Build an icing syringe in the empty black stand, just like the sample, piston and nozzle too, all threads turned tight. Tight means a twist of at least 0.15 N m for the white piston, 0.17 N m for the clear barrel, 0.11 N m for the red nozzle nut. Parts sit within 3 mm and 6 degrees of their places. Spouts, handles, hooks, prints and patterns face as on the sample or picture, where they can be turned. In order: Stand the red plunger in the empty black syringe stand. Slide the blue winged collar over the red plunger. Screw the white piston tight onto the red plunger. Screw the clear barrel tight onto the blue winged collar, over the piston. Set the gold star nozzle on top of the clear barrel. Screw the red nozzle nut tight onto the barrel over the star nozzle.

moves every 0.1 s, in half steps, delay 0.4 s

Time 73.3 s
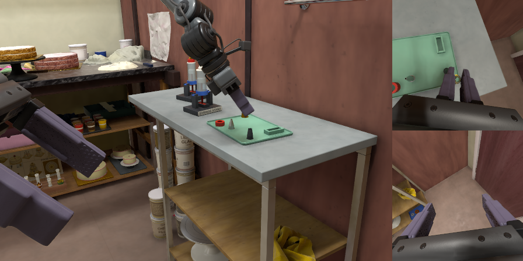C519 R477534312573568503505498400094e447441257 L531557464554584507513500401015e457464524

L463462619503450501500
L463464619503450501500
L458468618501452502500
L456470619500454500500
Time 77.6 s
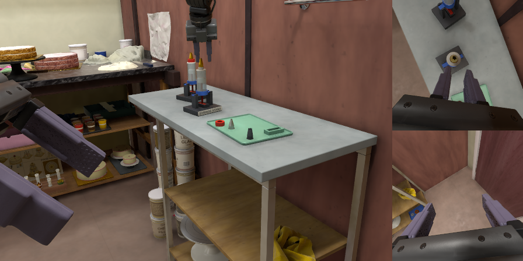C519 R477534312573568503505498400094e447441257 L507539528498594533600499508033e451445535

L521586431484468491500
L516576448494484494500
L512558466
L505538484
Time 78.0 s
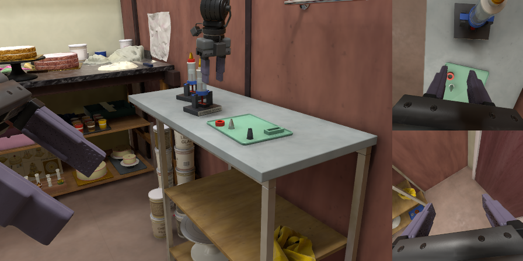C519 R477534312573568503505498400094e447441257 L513555506497600506583500556040e457452529

L502516495
hold
hold
hold
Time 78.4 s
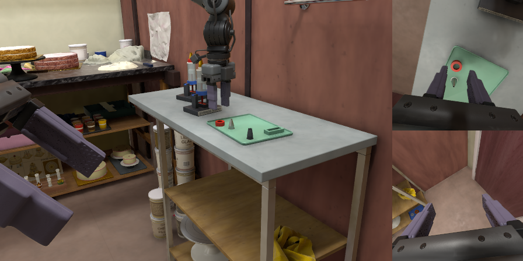C519 R477534311573568503505498400094e447441257 L516569497500600500576500564040e460460524

L498522501
L498540501
L497544499498500501500
L500534500
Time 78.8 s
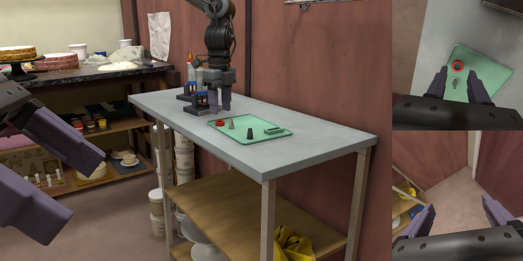C519 R477534312573568503505498400094e447441257 L516571496500600501577500564040e461461523

L501518502
L500506500
L500500500
L500500500500500500485
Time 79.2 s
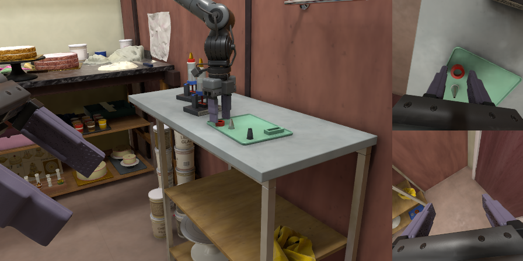C519 R477534312573568503505498400094e447441257 L516579496500600500577500564040e461466520

hold
hold
hold
hold
hold
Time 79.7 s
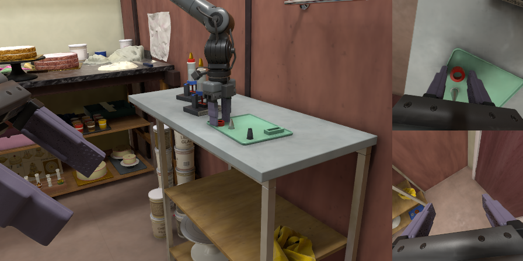C519 R477534312573568503505498400094e447441257 L516580496500600500577500564040e461466519

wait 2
L498478501500496500497
L499454503500488500500
L498426518500472500500
L491406530500456500500
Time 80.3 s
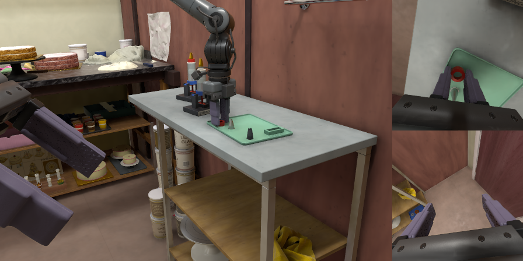C519 R477534312573568503505498400094e447441257 L516580496500600500577500564028e461466519

L485396549500442500500
L480398564500432500500
L477404575501424502500
L476410584499420503500
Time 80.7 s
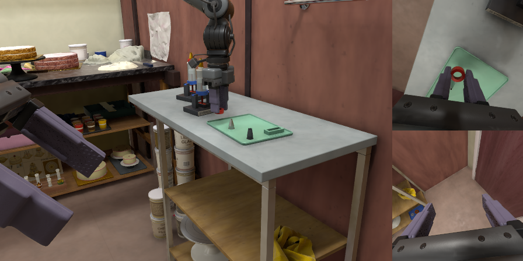C519 R477534312573568503505498400094e447441257 L515565499500600500562500579027e456459527

L474418591498420501500e447452535
L473426594500420500500e452444531
L472440592501426502500e462448524
L474458585500432500500e468464517
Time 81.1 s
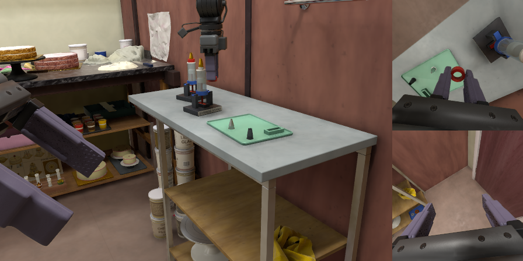C519 R477534312573568503505498400094e447441257 L510543516500600500510500599027e445450537

L482484563500444500500
L488506538500456500500
L497510516500476500500
hold
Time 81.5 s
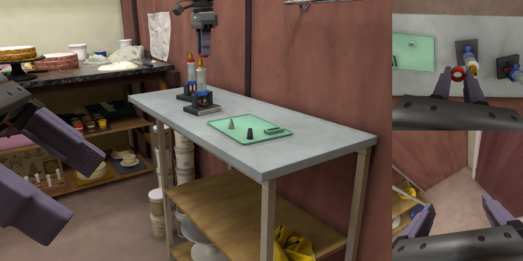C519 R477534312573568503505498400094e447441257 L504529536500600500455500589027e435440542

hold
L500500500
L500502500
L500514500
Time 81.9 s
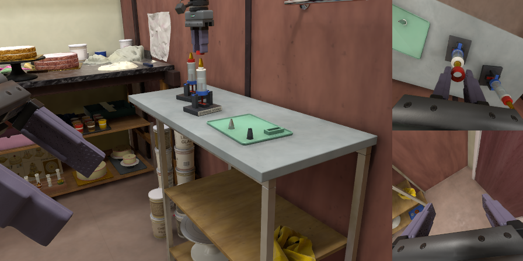C519 R477534312573568503505498400094e447441257 L503530541500600500437500578027e433440543

L499528498
L497534499
L500534500
L500530500
L500526500500496500500
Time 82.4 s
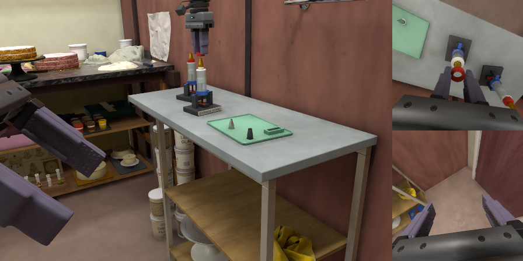C519 R477534312573568503505498400094e447441257 L503533541500600500437500578027e434441543

L500518500500476500500
L500508500500468500500
L500504500500516500500
L500504500500564500500
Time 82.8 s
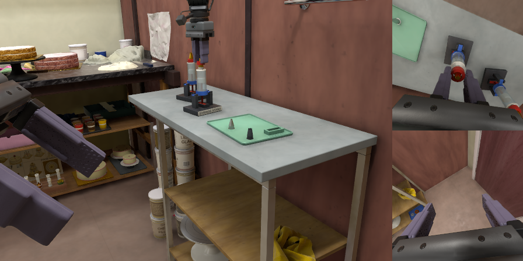C519 R477534312573568503505498400094e447441257 L503540541500600500436500577027e435444542

L499504498500536500500
L499504498500484500500
L500504500500474500500
L500506500500494500500
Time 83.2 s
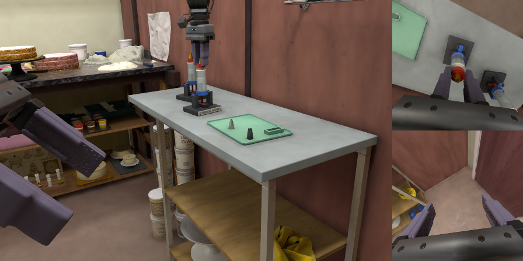C519 R477534312573568503505498400094e447441257 L503541541500600500445500583027e435444542

L500506500500526500500e506492500
L500506500500554500500
L499506498500580500500
L497506499500600500500
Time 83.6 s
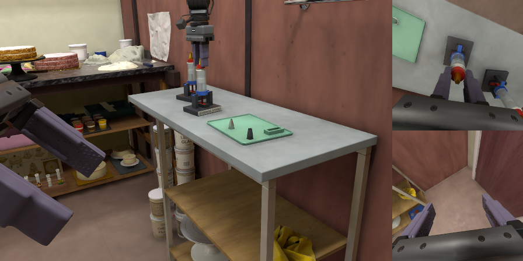C519 R477534312573568503505498400094e447441257 L503542541500600500438500579027e435445542

L497506499500606500500
L497506499500608500500
L497506499500608500500
L497506499500608500500e506488500
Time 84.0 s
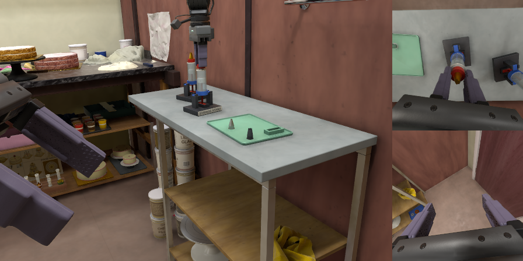C519 R477534312573568503505498400094e447441257 L503542541500600500489500599027e436443542

L497506499500608500500
L497506499500608500500
L497506499500608500500
L497506499500608500500
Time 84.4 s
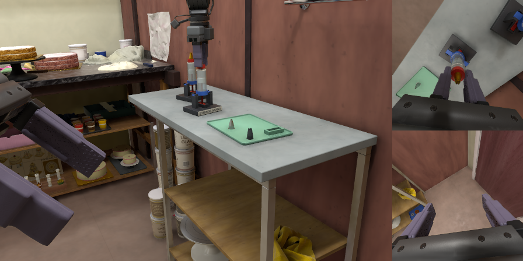C519 R477534312573568503505498400094e447441257 L503542541500600500564500577027e437441542

L498506501500608500500e508486499
L498506501502608499500
L497506499502608499500
L497506499500608500500
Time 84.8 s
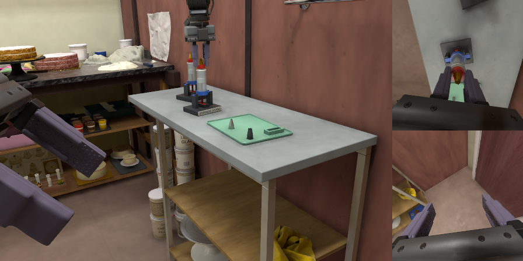C519 R477534312573568503505498400094e446441257 L503542541500600500599500516027e437440542

L498506501500608500500
L498506501500608500500
L497506499500608500500e510488499
L497506499500608500500
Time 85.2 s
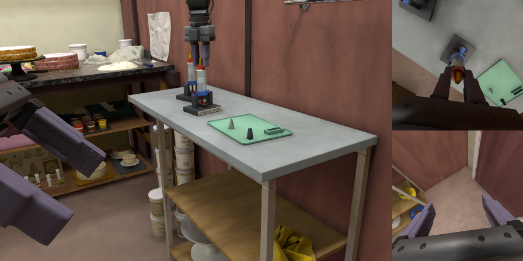C519 R477534312573568503505498400094e447441257 L503542541500600500573500432027e438437542

L498506501500608500500
L498506501500608500500
L498506501500608500500
L497506499502608499500
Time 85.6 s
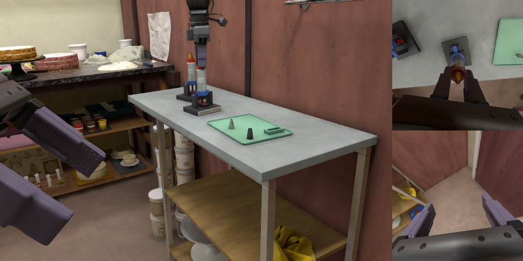C519 R477534312573568503505498400094e447441257 L503542541500600500502500400027e440434541

L497506499502608499500
L498506501500604500500
L498506501500590500500
L498506501500570500500
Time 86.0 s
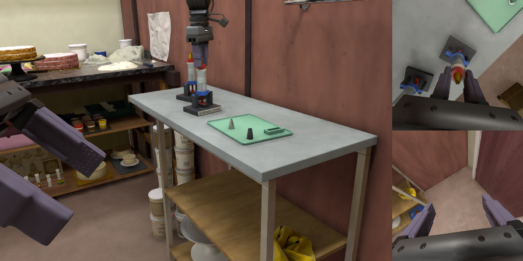C519 R477534312573568503505498400094e447441257 L503542541500600500429500430027e441432541

L498504501500540500500
hold
hold
L499502498
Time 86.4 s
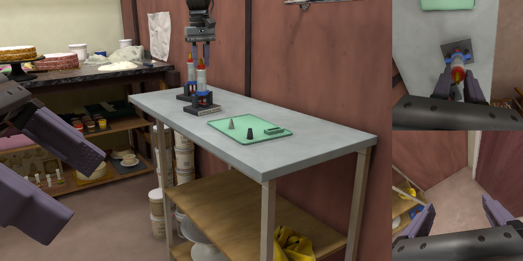C519 R477534312573568503505498400094e447441257 L503542541500600500401500489027e442430541

L499500498501500502508
hold
hold
L499500503
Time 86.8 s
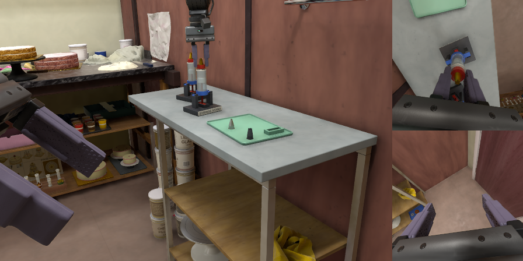C519 R477534312573568503505498400094e447441257 L503542541500600500400500495027e442430541

L499500503500496500500
L500500500500474500500
L500500500500448500500
L500502500500424500500
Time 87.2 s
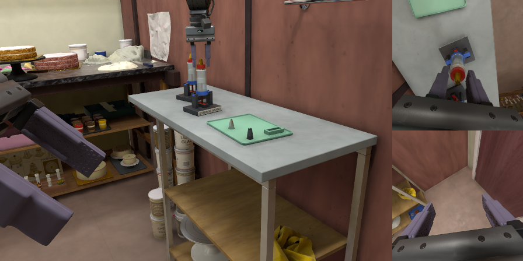C519 R477534312573568503505498400094e447441257 L503542541500600500400500495035e442430540

L500502500500406500500
L499500498502400499500
L500500500502398499500
L500502500500398500500
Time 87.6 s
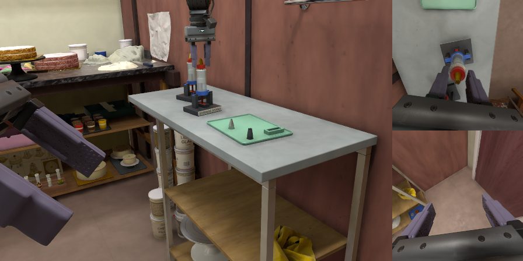C519 R477534312573568503505498400094e447441257 L503542541500600500409500459035e441432541

L500500500500398500500e498506501
L500500500500398500500
L500500500500398500500
L498502501500396500500
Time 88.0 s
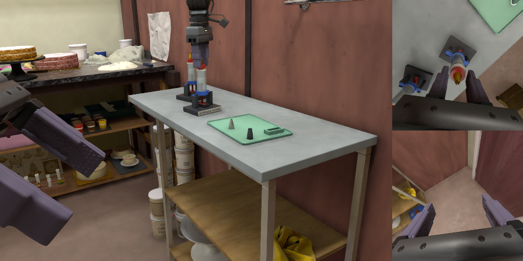C519 R477534312573568503505498400094e447441257 L503543541500600500464500407035e440435541

L500502500500396500500
L500500500500398500500
L500500500500398500500
L500500500500398500500e498504501
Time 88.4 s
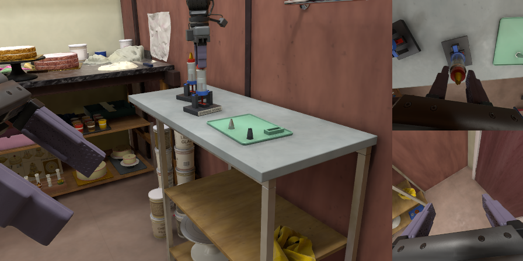C519 R477534312573568503505498400094e447441257 L503543541500600500540500408035e439437542

L500500500500398500500
L500500500500398500500
L500502500500396500500
L500502500500396500500
